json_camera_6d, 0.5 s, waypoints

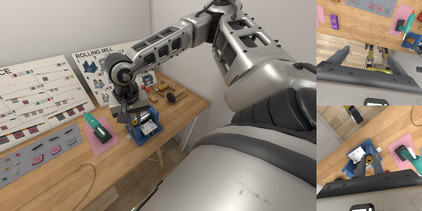R -89 61 396, 0 70 72, -95 23 -23, 21. L -353 65 93, 0 69 72, 76 -46 45, 110. Base. Head -40 46. Camera 464, 0 -69 -72
{"right": {"position": [-0.089, 0.061, 0.396], "rotation": [0.326, 0.679, -0.657, -0.945, 0.233, -0.229], "gripper": 0.021}, "left": {"position": [-0.353, 0.065, 0.093], "rotation": [-0.644, -0.551, 0.530, 0.765, -0.464, 0.447], "gripper": 0.110}, "base": [0.000, 0.000, 0.000], "head": [-0.699, 0.804]}

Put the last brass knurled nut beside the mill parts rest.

{"right": {"position": [-0.088, 0.059, 0.394], "rotation": [0.992, 0.093, -0.089, -0.129, 0.714, -0.689], "gripper": 0.000}, "left": {"position": [-0.353, 0.065, 0.093], "rotation": [-0.645, -0.551, 0.530, 0.765, -0.464, 0.447], "gripper": 0.110}, "base": [0.000, 0.000, 0.000], "head": [-0.698, 0.804]}
